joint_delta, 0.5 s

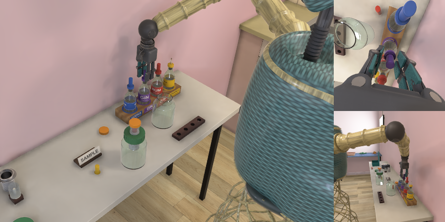R joints 108 44 54 105 97 65 -23, 733 -226 200, 1 0 -100, 98 -20 0, 37. Torso joints 801. Base. Camera -40 1032 1197, 35 -69 -63, -85 -51 8

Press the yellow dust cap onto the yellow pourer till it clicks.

R529503510508524526496500 B500500500
